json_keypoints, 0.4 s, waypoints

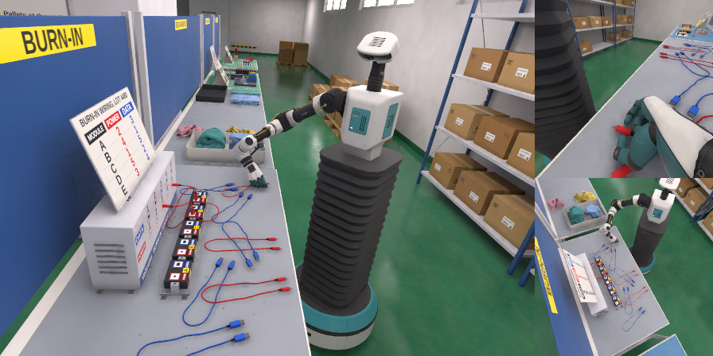R 255 -351 848, -45 30 -84, 55 84 0, 11, tips 17 29 106, 18 66 107, 6 43 75, -10 40 66, -22 39 60. Base. Camera 1372 599 1619, -68 -58 -44, -67 74 8
{"arm": {"points": [309.9, -387.5, 948.8, 246.8, -364.3, 848.2, 263.7, -338.5, 848.3], "thumb": [16.9, 28.6, 105.8], "index": [17.6, 65.5, 107.4], "middle": [6.4, 43.4, 74.6], "ring": [-9.9, 39.8, 65.7], "little": [-21.6, 39.2, 59.8]}, "base": [0.0, 0.0, 0.000]}

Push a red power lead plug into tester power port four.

{"arm": {"points": [309.8, -387.3, 942.9, 248.8, -361.3, 842.2, 261.8, -341.5, 842.3], "thumb": [16.9, 32.6, 105.8], "index": [18.2, 59.3, 107.8], "middle": [5.6, 43.4, 74.3], "ring": [-10.0, 39.9, 65.5], "little": [-20.7, 39.0, 59.1]}, "base": [-0.3, -0.2, 0.000]}
